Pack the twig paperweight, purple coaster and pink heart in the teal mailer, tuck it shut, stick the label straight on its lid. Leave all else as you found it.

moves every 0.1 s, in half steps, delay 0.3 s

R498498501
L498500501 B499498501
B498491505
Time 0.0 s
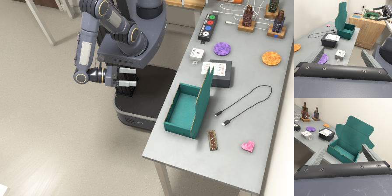C556 R447777457597523501511457410110e418700491 L520782568495532406400500505110e486698645

R498500501 L498498501 B496482510
B493473516
L497498497 B490465521
B489459524
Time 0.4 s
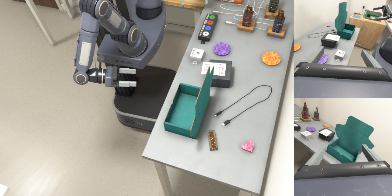C556 R447777455597523502512457411110e417700488 L518783566497532405400500503110e483698642

B488452528
B487446531
B486440535
B485436537
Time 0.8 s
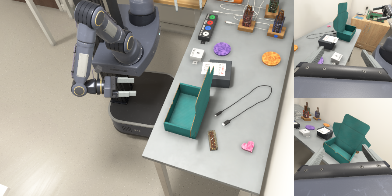C556 R446777442597523508518457412110e415700476 L510782558502532405400500497110e473698634

B484435538
B484434538
B484434539
B484434539
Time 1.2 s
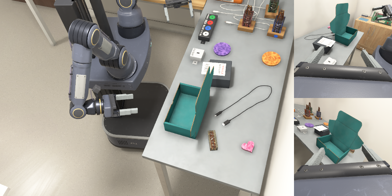C556 R447777421595523519527457414110e413700452 L498782543513532406401500487110e454698615

B485436537
B486440535
B486444532
B487449529
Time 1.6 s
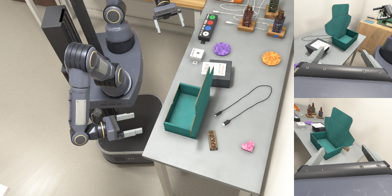C556 R451777398593523530537457418110e413700425 L487782525524532408403500475110e434698592

B489457525
B491464522
B493472517
B495481511
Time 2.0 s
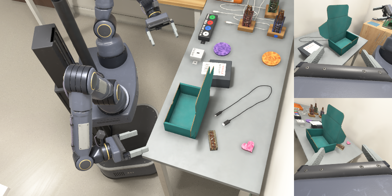C556 R456778377589523539546457422110e416700398 L479782508533533411406500465110e418698566

B497489506
hold
hold
hold
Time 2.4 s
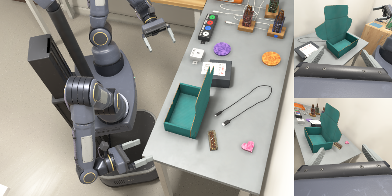C556 R459777371587523543548457424110e418700390 L477782502536532413408500462110e414698557

hold
hold
hold
hold
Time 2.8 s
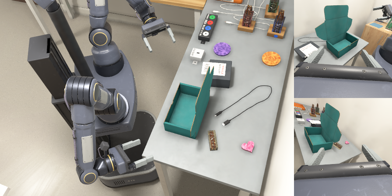C556 R459777371587523542548457424110e418700389 L477782502536532413408500462110e414698557

R518508505500488509464
R537518510499476518500
R546524515501470522500
R546524515501470522500
R547524512499472522500
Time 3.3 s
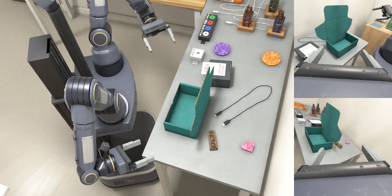C556 R461779372583527548555459427110e419700389 L477782502536532413408500462110e414698557

R551526513499472522500
R553526512499474522500
R556526513499474522500
R563528514501472522500
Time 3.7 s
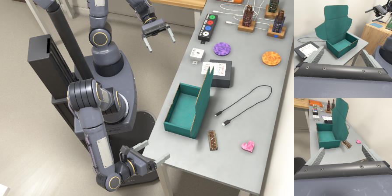C556 R472784374565540565576471442110e421702385 L477782502536532413408500462110e414698557

R569532514501474523500
R575534513500476524500
R583536514499476522500
R587536514500480520500
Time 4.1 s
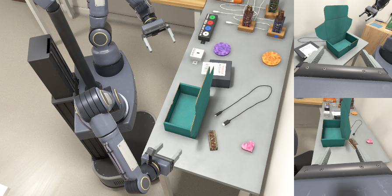C556 R486791377542549577590485460074e429709376 L477782502536532413408500462110e414698557

R587536514499486518500
R589536514497490514500
R593538512497494512500
R592536510495500509500
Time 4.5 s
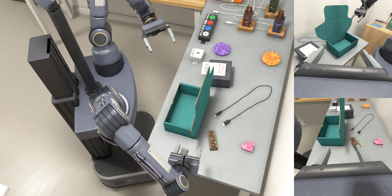C556 R504799380520554582597501476074e445722369 L477782502536532413408500462110e414698557

R593536512494504507500
R594536511494508502500
R599538512493512499500
R598536510489516496500
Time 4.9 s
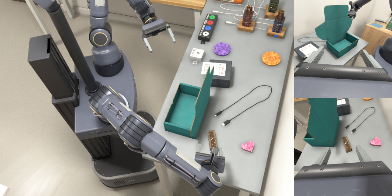C556 R523807382511557581597509480074e458733368 L477782502536532413408500462110e414698557

R600536509488520492500
R592532506489522490500
R578528503488522488500
R546516500
